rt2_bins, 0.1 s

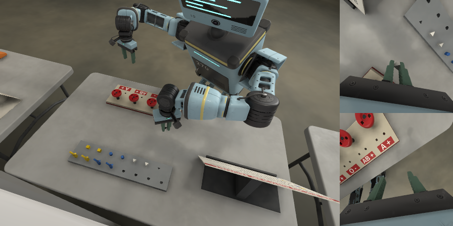R 400 -390 183, 0 -1 -100, 16 -99 1, 59. L 550 101 135, 2 1 -100, 87 -49 1, 14. Base. Camera 853 395 788, -46 -42 -79, -72 69 6

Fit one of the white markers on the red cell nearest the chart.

0 128 128 128 128 128 128 117 111 115 134 128 128 128 255 128 128 128
